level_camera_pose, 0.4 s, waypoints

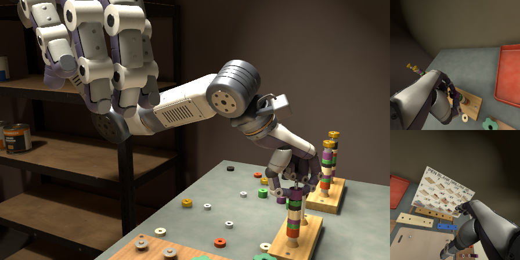R -74 32 258, 0 100 0, 69 0 -72, 96, tips 15 -12 123, 21 106 124, 4 106 125, -13 107 122, -28 104 102. L 172 276 586, 5 99 -12, -92 0 -39, 8, tips 17 -30 106, 18 -63 108, 7 -45 63, -11 -43 56, -22 -42 51. Camera 387, 0 25 97, 100 0 0
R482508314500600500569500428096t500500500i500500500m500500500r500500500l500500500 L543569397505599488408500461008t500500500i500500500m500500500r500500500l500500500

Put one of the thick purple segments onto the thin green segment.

L543569396505599488408500461006t501500500i500501500
